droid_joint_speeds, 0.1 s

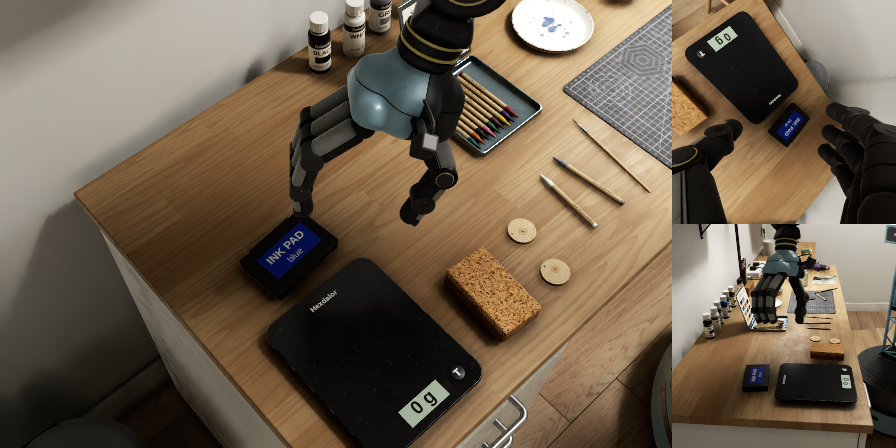R joints 12 52 17 84 10 27 -15, 920 68 193, 32 29 -90, 94 1 34, 101, tips 0 -65 176, 30 60 178, 0 59 178, -30 59 178. Torso joints 559. Camera 910 557 895, 4 -54 -84, -100 -6 0

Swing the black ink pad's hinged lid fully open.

[0.09, 0.37, 0.05, -0.28, 0.44, -0.21, 0.49, 0.41, 0.000, 0.129, 0.007, 0.000, -0.077, 0.000, 0.000, -0.077, 0.000, 0.000, -0.077, 0.000, 0.000]
